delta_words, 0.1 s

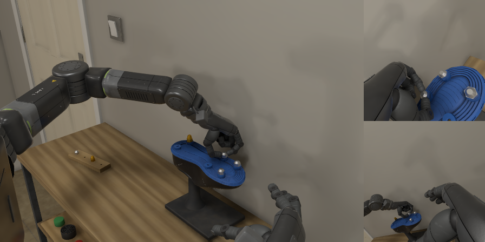R 82 429 561, -44 22 87, 84 -25 48, 96, tips 15 -12 123, 21 106 124, 4 106 125, -13 107 122, -28 104 102. L 80 580 992, -1 100 0, -96 -1 -28, 4, tips 18 -34 106, 18 -60 107, 7 -44 66, -10 -40 59, -21 -40 53. Base. Camera 785, -2 43 90, 100 6 0

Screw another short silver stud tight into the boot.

R right 0 tipaway 0 L right 2 cw 22 close 4t500494497i501505498m500500498r500499499l500499499
